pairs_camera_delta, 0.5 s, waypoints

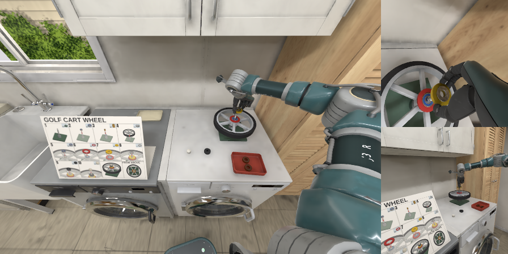R 259 -97 691, 3 70 71, 77 -47 43, 40, tips 15 19 124, 24 74 125, 6 74 125, -10 43 56, -22 42 51. Base. Camera 1453, 0 -71 -71

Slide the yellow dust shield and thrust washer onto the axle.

position x=+0 y=+11 z=+11 rotation rx=+0.3 ry=+0.1 rz=-0.1 grip=-15 thumb thumb_x=+1 thumb_y=+11 thumb_z=-2 index index_x=-1 index_y=-6 index_z=-1 middle middle_x=+0 middle_y=-6 middle_z=-2 ring ring_x=+0 ring_y=+0 ring_z=+0 little little_x=+0 little_y=+0 little_z=+0 | base forward=+0 left=+0 turn_left=+0.0
